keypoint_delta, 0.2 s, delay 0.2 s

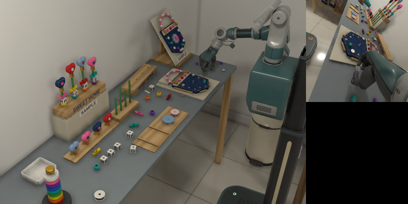R 317 1119 1923, -1 100 0, -78 -1 -62, 11, tips 18 29 107, 18 66 107, 6 43 74, -9 40 66, -21 39 59. Base. Camera 1155, 0 57 82, 100 0 0

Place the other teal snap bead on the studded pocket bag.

R527502565504500503497500497t500500499i500500500m500500500r500500500l500500500 B500500500
